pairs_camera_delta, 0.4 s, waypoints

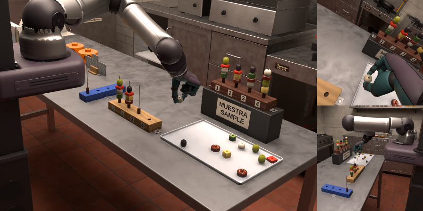R 73 -25 1362, -17 82 54, 76 -24 61, 8, tips 15 30 124, 15 62 125, 6 44 63, -10 42 56, -22 42 51. Base. Camera 657, 5 -91 -41

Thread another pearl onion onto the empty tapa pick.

position x=-104 y=-59 z=+30 rotation rx=+0.1 ry=-0.3 rz=+0.3 grip=-8 thumb thumb_x=+1 thumb_y=+9 thumb_z=-2 index index_x=+1 index_y=-9 index_z=-3 middle middle_x=+0 middle_y=+0 middle_z=+0 ring ring_x=-1 ring_y=+1 ring_z=-1 little little_x=+0 little_y=+0 little_z=+0 | base forward=+0 left=+0 turn_left=+0.0
